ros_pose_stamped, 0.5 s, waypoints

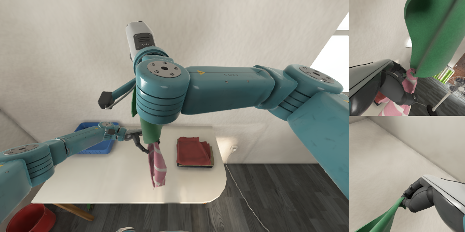R 457 89 901, 82 21 -53, 51 14 85, 0, tips 15 46 121, 22 55 126, 6 54 124. L 453 105 493, -58 -70 -42, -77 64 0, 51, tips 15 -16 124, 21 -82 126, 4 -82 126. Base. Head 0 42. Camera 93 0 1011, 74 0 -67, 0 -100 0
right_pose: {position: {x: 0.4573, y: 0.0891, z: 0.9006}, orientation: {x: 0.532, y: 0.694, z: 0.382, w: 0.299}}
right_gripper: {position: 0.0000}
right_thumb: {thumb_x: 0.0146, thumb_y: 0.0463, thumb_z: 0.1214}
right_index: {index_x: 0.0216, index_y: 0.0547, index_z: 0.1255}
right_middle: {middle_x: 0.0055, middle_y: 0.0540, middle_z: 0.1243}
left_pose: {position: {x: 0.4530, y: 0.1048, z: 0.4933}, orientation: {x: 0.357, y: -0.764, z: 0.229, w: 0.486}}
left_gripper: {position: 0.0514}
left_thumb: {thumb_x: 0.0152, thumb_y: -0.0158, thumb_z: 0.1243}
left_index: {index_x: 0.0209, index_y: -0.0821, index_z: 0.1256}
left_middle: {middle_x: 0.0042, middle_y: -0.0823, middle_z: 0.1255}
base: {forward: 0.0000, left: 0.0000, turn_left: 0.000}
head: {pan: 0.000, tilt: 0.734}

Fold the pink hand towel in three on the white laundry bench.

right_pose: {position: {x: 0.4571, y: 0.0891, z: 0.9008}, orientation: {x: 0.532, y: 0.694, z: 0.382, w: 0.299}}
right_thumb: {thumb_x: 0.0205, thumb_y: 0.0758, thumb_z: 0.1037}
right_index: {index_x: 0.0193, index_y: 0.0299, index_z: 0.1120}
right_middle: {middle_x: 0.0048, middle_y: 0.0436, middle_z: 0.1185}
left_gripper: {position: 0.0223}
left_thumb: {thumb_x: 0.0160, thumb_y: -0.0331, thumb_z: 0.1220}
left_index: {index_x: 0.0208, index_y: -0.0685, index_z: 0.1247}
left_middle: {middle_x: 0.0042, middle_y: -0.0713, middle_z: 0.1245}
base: {forward: 0.0001, left: 0.0000, turn_left: 0.000}
